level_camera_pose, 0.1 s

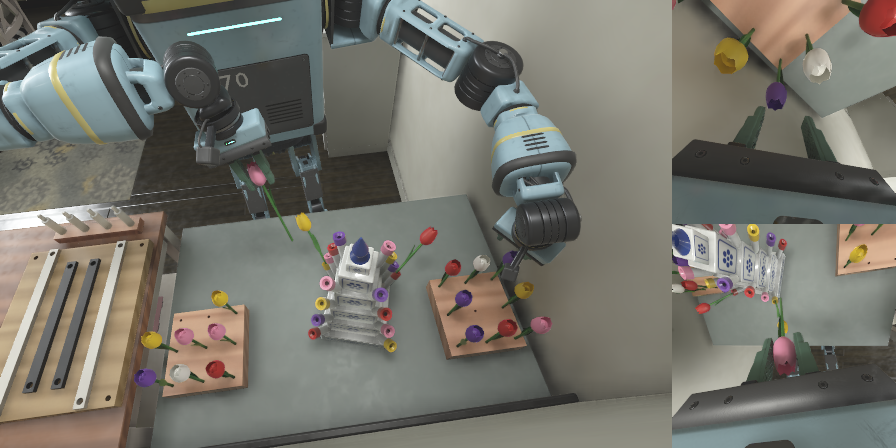R -157 464 389, 24 97 -10, -95 21 -24, 27. L 368 635 333, 25 92 29, -67 -5 74, 52. Base. Camera 853, -3 85 53, 100 3 0
R461616347524597490405521476027 L592659333525592529433495574052 B500500500

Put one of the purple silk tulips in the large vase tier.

R469622352528595486406525478027 L593662333534590528438499579052
